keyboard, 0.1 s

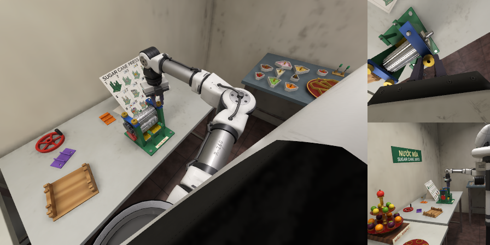R -125 460 532, 0 100 0, 87 0 50, 26. Base. Head -34 49. Camera 666, 0 75 66, 100 0 0

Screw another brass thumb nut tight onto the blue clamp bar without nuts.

> e12 x26
